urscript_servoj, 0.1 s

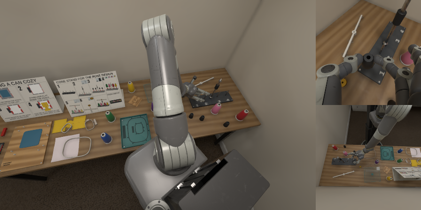R joints 25 55 -21 124 52 -43 113, 351 -494 158, 3 -78 -63, -100 -6 3, 22, tips 0 -24 175, 30 95 176, 0 21 177, -30 95 176. Torso joints 906. Base. Head -36 58. Camera -5 116 980, 43 -31 -85, -59 -81 0
servoj([0.4314, 0.9522, -0.3596, 2.1663, 0.9105, -0.7467, 1.9677])
rq_move(219)
set_thumb([0.000, -0.024, 0.175])
set_index([0.030, 0.095, 0.176])
set_middle([0.000, 0.021, 0.177])
set_ring([-0.030, 0.095, 0.176])
set_torso([0.906])
set_base([0.000, 0.000, 0.0000])
set_head([-0.6327, 1.0146])

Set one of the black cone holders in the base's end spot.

servoj([0.4760, 0.9684, -0.3553, 2.1763, 0.8669, -0.7769, 2.0076])
rq_move(243)
set_thumb([0.000, -0.016, 0.173])
set_index([0.030, 0.096, 0.176])
set_middle([0.000, 0.010, 0.173])
set_ring([-0.030, 0.095, 0.177])
